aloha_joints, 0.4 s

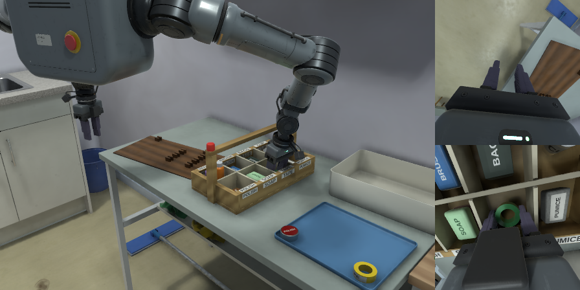R joints 56 54 -94 83 -47 -7 43, 446 -323 35, 7 20 -98, 94 -33 0, 49. L joints 79 71 -122 134 -59 -31 54, 233 311 147, -1 0 -100, 100 -2 -1, 34. Torso joints 564. Base. Camera -674 -751 666, 79 46 -40, 49 -87 -3
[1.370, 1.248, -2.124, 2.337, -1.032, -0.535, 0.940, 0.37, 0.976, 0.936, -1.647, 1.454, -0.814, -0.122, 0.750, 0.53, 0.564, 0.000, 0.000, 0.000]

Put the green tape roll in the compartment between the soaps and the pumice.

[1.370, 1.248, -2.124, 2.337, -1.031, -0.535, 0.939, 0.37, 0.972, 0.929, -1.648, 1.446, -0.812, -0.127, 0.748, 0.68, 0.564, 0.000, 0.000, 0.000]
